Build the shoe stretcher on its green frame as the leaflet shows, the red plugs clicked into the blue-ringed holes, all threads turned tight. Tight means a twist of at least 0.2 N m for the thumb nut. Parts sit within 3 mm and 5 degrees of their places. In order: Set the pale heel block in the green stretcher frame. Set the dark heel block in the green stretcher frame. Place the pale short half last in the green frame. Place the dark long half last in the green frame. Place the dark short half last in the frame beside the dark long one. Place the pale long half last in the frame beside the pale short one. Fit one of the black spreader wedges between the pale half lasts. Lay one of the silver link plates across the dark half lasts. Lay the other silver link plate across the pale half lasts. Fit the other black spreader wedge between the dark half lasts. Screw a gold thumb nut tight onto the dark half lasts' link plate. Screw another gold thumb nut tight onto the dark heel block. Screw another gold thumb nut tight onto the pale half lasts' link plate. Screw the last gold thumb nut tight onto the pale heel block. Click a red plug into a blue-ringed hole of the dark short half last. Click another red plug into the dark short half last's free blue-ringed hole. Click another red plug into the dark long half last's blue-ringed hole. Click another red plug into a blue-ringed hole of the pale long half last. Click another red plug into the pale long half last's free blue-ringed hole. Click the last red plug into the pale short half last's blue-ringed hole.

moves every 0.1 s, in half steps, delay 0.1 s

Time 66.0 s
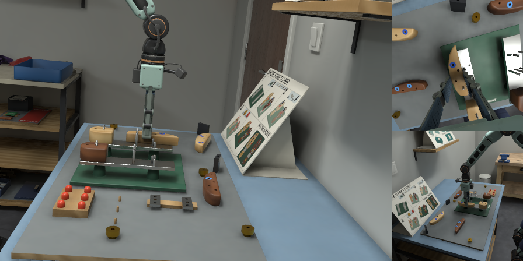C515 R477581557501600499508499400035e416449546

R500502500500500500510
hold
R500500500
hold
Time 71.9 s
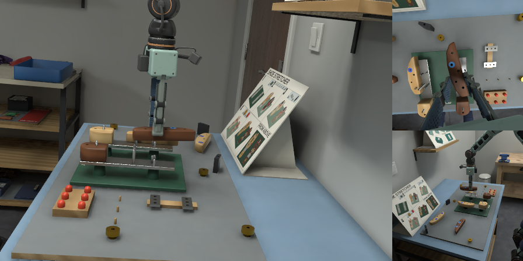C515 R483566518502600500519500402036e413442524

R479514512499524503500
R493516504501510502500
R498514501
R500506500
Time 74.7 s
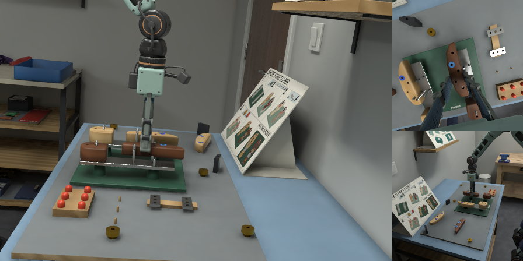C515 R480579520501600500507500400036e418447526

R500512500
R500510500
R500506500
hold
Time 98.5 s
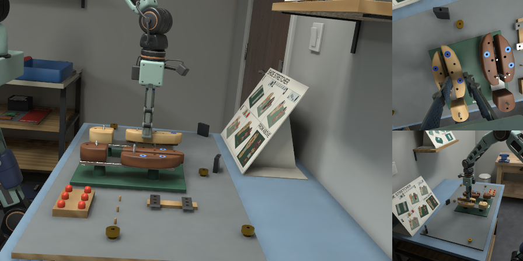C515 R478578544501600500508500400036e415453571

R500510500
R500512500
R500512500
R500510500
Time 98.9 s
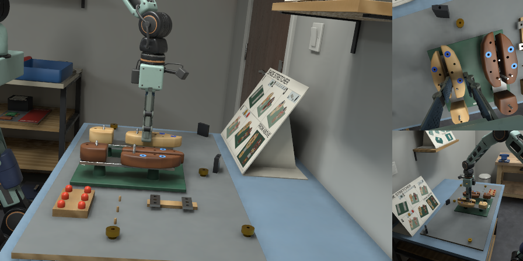C515 R478580544501600500508500400036e416454571

R500510500
R500508500
hold
hold
R500502500500500500510
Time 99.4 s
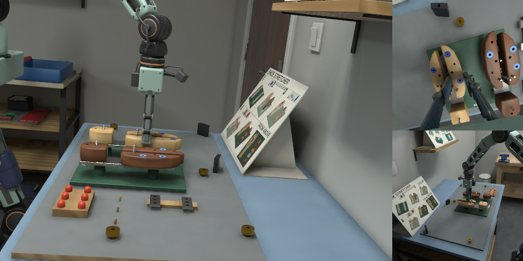C515 R478581544501600500508500400036e416455570

R500500500500500500504
hold
hold
hold
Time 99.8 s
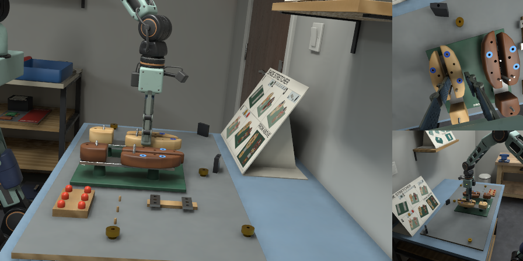C515 R478581544501600500508500400045e416455570

R500500500
hold
hold
R500486500
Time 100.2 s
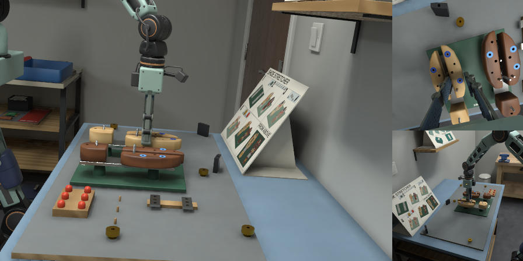C515 R478581544501600500508500400040e416455570

R503470505
R516462533500506500500
R530466563500512500497
R544478590500516500500
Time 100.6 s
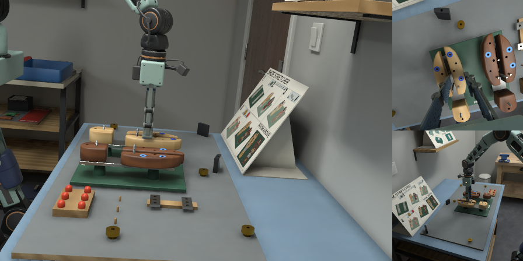C515 R480575549501600500505500400040e415452575

R548490601500518500500e522510565
R551500606500520500500
R551504609500520500497
R552508608500520500500
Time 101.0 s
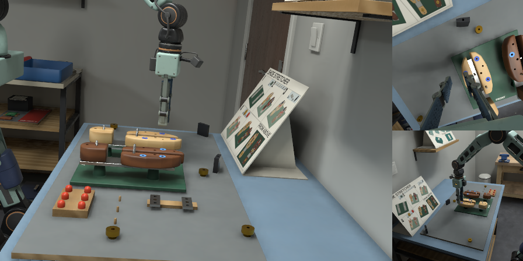C515 R491573571501600500491500400035e420455589

R550510605500520500500
R551512606499520498500
R552512608501520497497
R552512608501520497500
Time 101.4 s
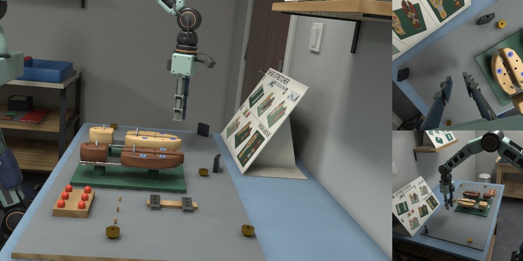C515 R501575595501600500476500403032e425463602

R551512606501520497500
R551514606501520497500
R549514603501520497497
R543516591502516499500
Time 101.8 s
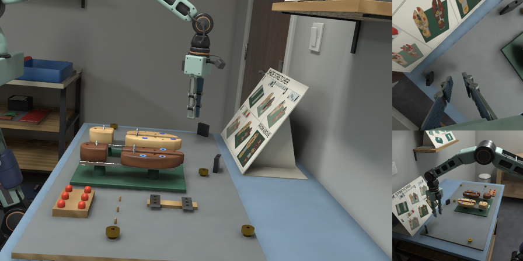C515 R512578618502600500461500408029e430478613

R537514576502514499500
R529514557501510497500
R523512542501508497500
R514514526
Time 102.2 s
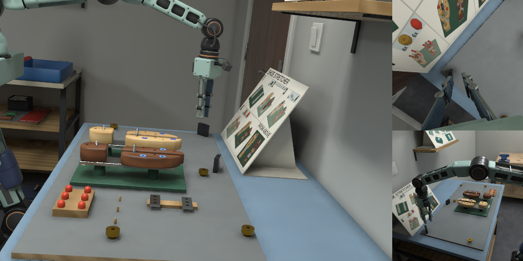C515 R518581634502600500453501412028e433493618

R507514512502502499500
R503510505
hold
R502502499
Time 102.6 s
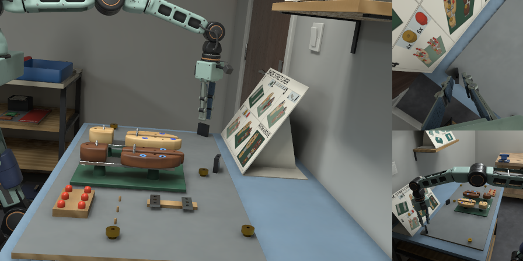C515 R520583636502600500451501413028e434497618

hold
R500502500
hold
hold
hold
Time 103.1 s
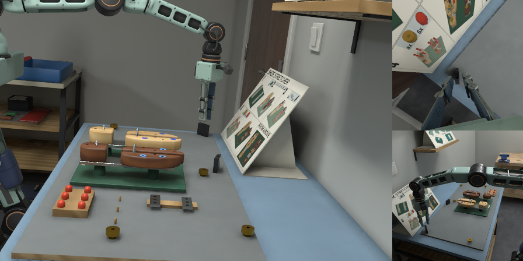C515 R520583636502600500451502413028e434497618

R497504504500514500500
R495508507501526502497
R495518507501530502500
R495526507501528502496
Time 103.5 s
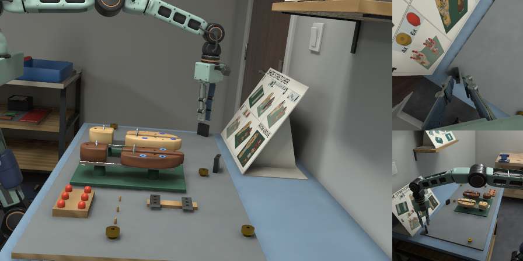C515 R519585637502600500438501421025e434499618

R497526506500516500500
R499520503
R500514500
R502508499
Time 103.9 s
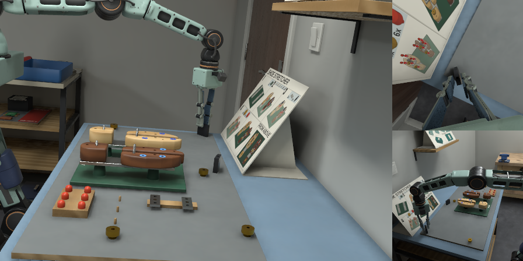C515 R519590638502600500433501426022e434501619

R502504499
hold
R500500500500500500478
hold
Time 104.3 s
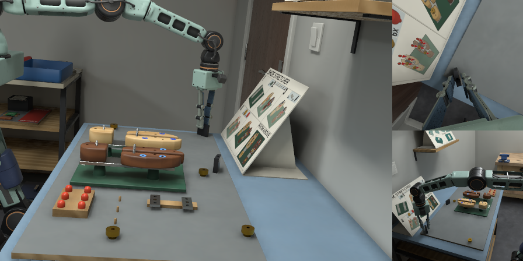C515 R519591638502600500433501426021e434502619

hold
hold
hold
hold
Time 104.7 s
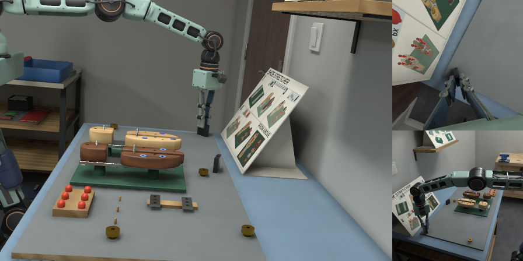C515 R519591638502600500433501426012e434502619

hold
hold
R497486495500504500500
R494470485500512500500
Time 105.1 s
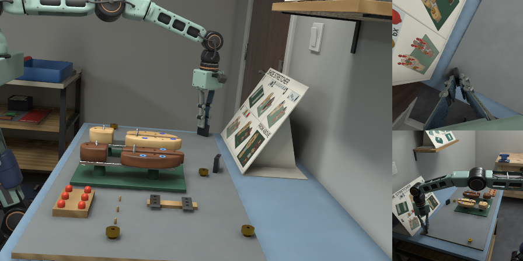C515 R519590638502600500432501427011e434500619

R481458458500534500500
R467456427501556502500
R457458405501572502500
R453464393501580502500
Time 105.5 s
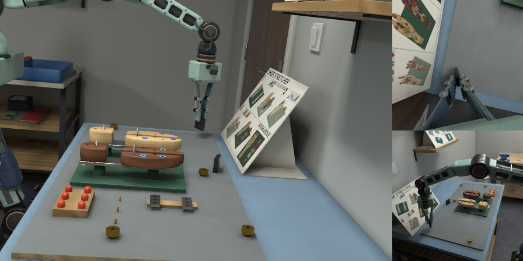C515 R513581624502600501410502457011e430480616

R452472392498584501500
R450474388496586502500
R449476386499586503500
R452478387499586503500
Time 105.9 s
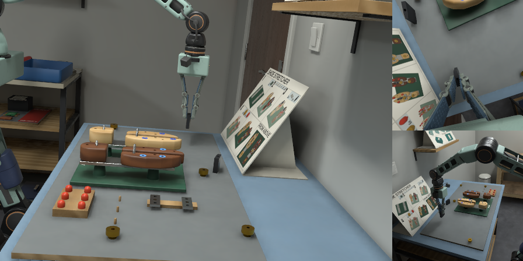C515 R503575599502600500402502520011e424465611

R452480387499586503500
R451480390498586501500
R451480390498586501500
R452480392498584501500e495486482
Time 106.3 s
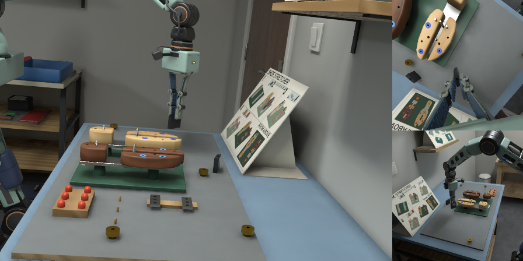C515 R493571575501600500435501576011e421459606

R457486400498576501500e498494483
R463490415498564501500e501498481
R472494436498550501500
R480498451498538501500
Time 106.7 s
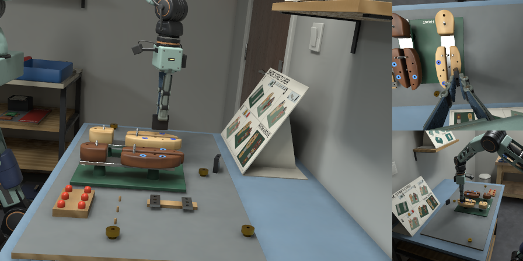C515 R485568556501600499479501598011e421458601

R488506470500524500500
R493510483500512500500
R497510495498504501500
R499506498
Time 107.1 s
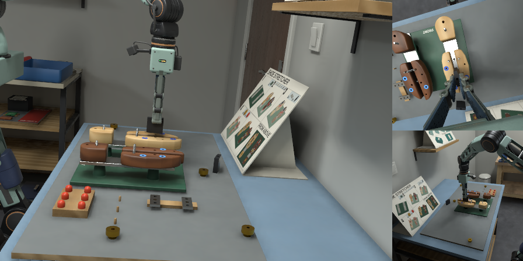C515 R483570551500600499491501600011e422459600

R500502500500500500500
hold
hold
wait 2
R498502501
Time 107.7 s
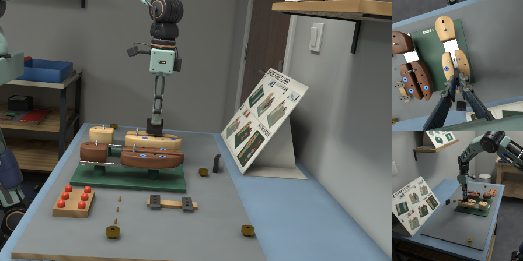C515 R483570551500600499491501600011e422459600

R498506501500502500500
R500508500
R500508500
R500508500
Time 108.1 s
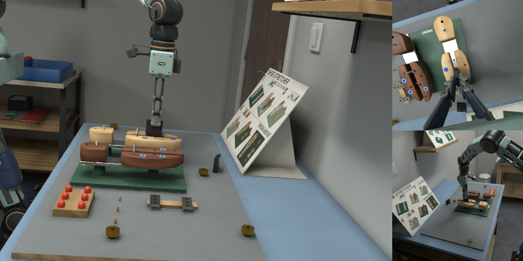C515 R483572551500600499492501600011e423460600

R500510500
R500510500
R500510500
R500510500
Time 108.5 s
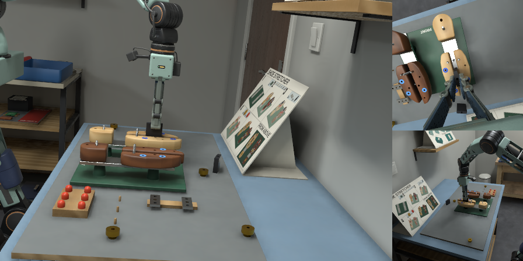C515 R483574551500600499492501600011e424461600

R500510500
R500510500
R500510500
R500510500
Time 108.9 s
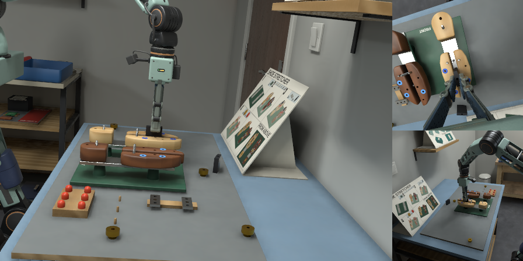C515 R483576551500600499492501600011e424462600

R500510500
R500510500
R500510500
R500508500
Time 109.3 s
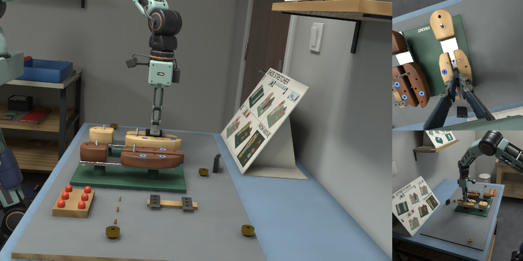C515 R483578551500600499492501600011e425463599

hold
hold
R500502500500500500510
R500500500500500500508
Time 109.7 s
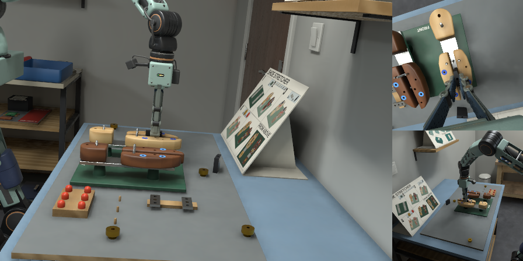C515 R483579551500600499492501600015e425463599

hold
hold
hold
hold
R500490500
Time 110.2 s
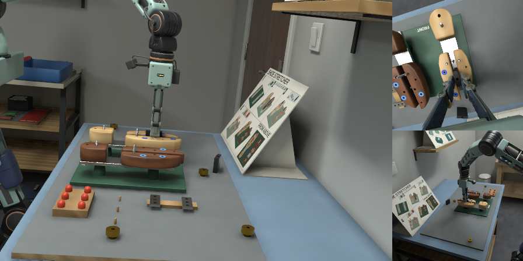C515 R483579551500600499492501600020e425463599

R500480500502500499500
R500466500
R500458500
R501462502
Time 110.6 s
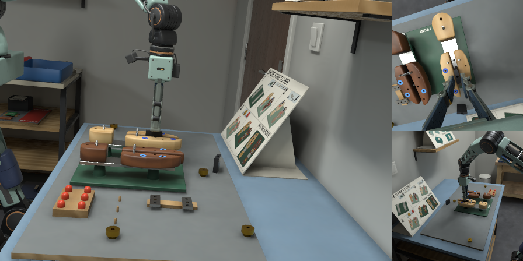C515 R483572551501600500492500600020e423459599

R500474500
hold
R500498500
R500500500
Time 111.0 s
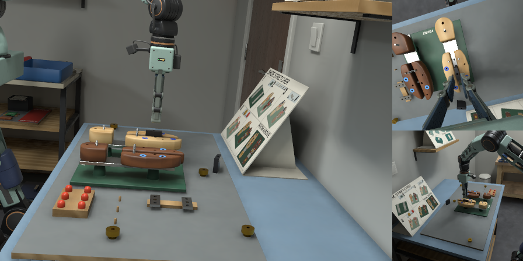C515 R483569551501600500492500600020e422458600

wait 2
B500498500
B500494500
B500489500
R500500500502500499500 B500484500
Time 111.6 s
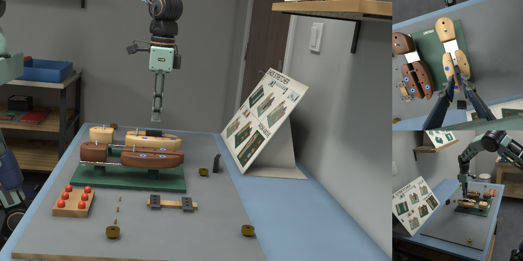C515 R483569550501600500492500600020e422458597

R500500500 B500480500
B500476500
B500473500
B500470500
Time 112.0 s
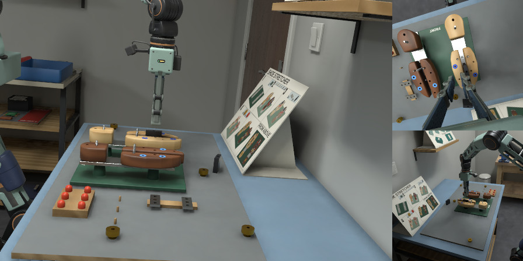C515 R484569541501600500492500600020e422458587

B500467499
B500465499
B500464500
B500463500
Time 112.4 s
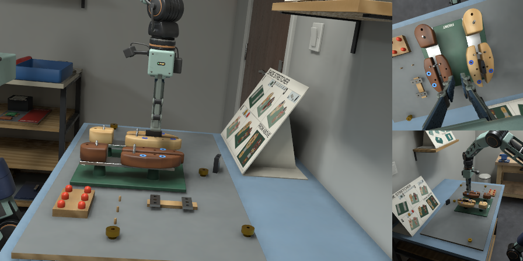C515 R485569526501600500492500600020e424458572

R500500500 B500462500
B500463500
B500464500
B500466500
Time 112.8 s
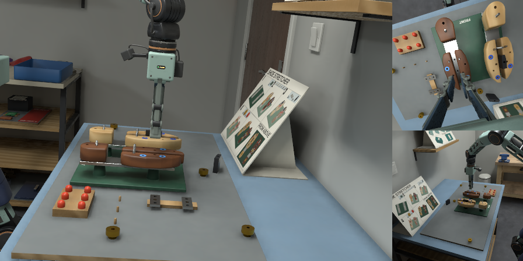C515 R486569509501600500492500600020e425458556

B500467500
B500470500
B500473499
B500476499
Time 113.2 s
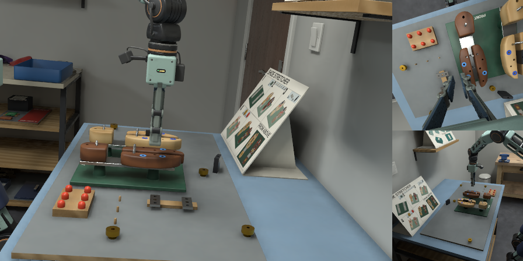C515 R487569495501600500492500600020e426458542

B500480500
B500484500
B500488500
B500493500
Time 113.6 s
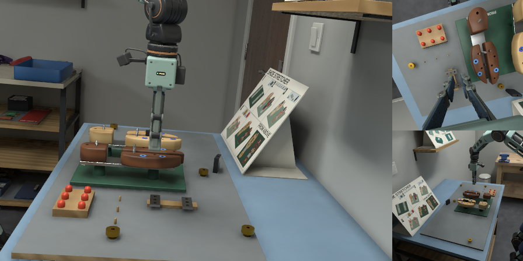C515 R487569487501600500492500600020e426458535

hold
hold
hold
hold
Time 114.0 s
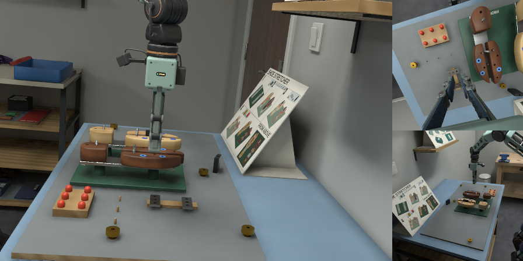C515 R488569486501600500492500600020e426458534

R500502500500500500509
R503516496
R504534491500500500530
R507560485
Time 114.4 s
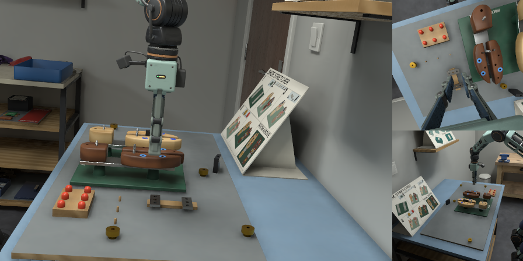C515 R488572485501600500492500600038e428460533

R511576483500500500523
R511572483
R508556486499500498511
R506540490499500498500
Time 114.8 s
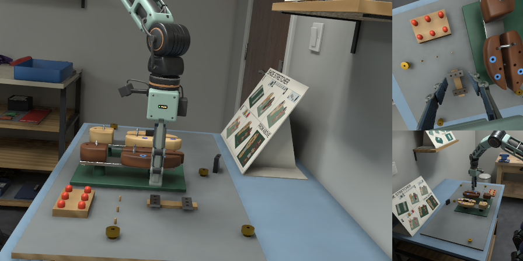C515 R490587482501600500492500600067e434470529

R503526494
R503514496
R502506499
R500502500
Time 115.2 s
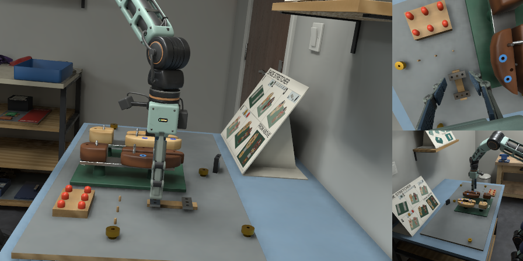C515 R491591481501600500492500600067e435472528

hold
R500500500
hold
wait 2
R499512498
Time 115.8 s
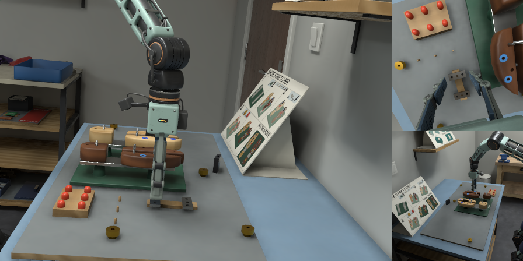C515 R491591481501600500492500600067e435472528

R501522497500500500497
R501524497
R500518500500500500496
R500512500
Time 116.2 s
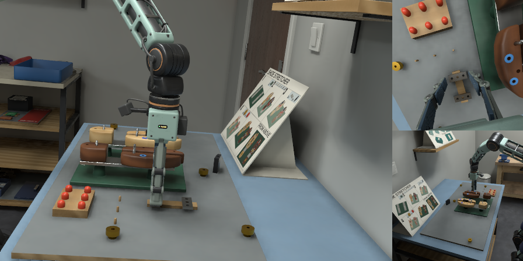C515 R491595480501600500492500600063e436475527

R500506500
hold
hold
R500500500500500500479
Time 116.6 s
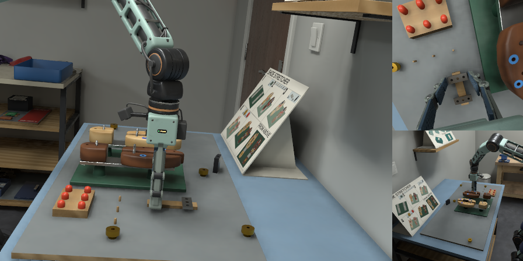C515 R491596480501600500492500600063e436475527

hold
hold
hold
hold
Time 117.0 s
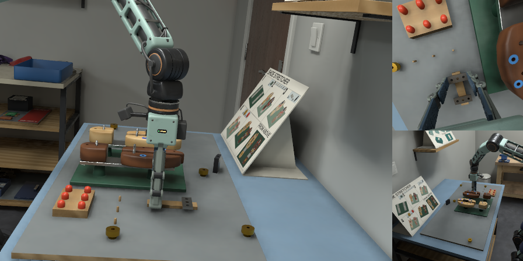C515 R491596480501600500492500600053e436476527

hold
hold
hold
R500486500
R499468503
